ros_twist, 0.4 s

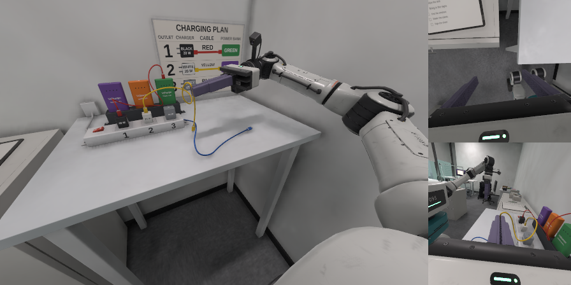R 505 -216 152, 3 99 -17, 100 -3 0, 2. L 400 280 94, 0 0 -100, 0 -100 0, 128. Base. Head -32 34. Camera 145 -47 250, 70 -44 -56, -53 -85 0

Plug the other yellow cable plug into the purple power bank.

right_twist: {linear: {x: 0.005, y: 0.005, z: 0.001}, angular: {x: -0.12, y: 0.02, z: -0.07}}
right_gripper: {position: 0.000}
left_twist: {linear: {x: 0.000, y: 0.000, z: 0.000}, angular: {x: 0.00, y: 0.00, z: 0.00}}
left_gripper: {position: 0.128}
cmd_vel: {linear: {x: 0.000, y: 0.000}, angular: {z: 0.000}}
head: {pan: 0.00, tilt: 0.00}
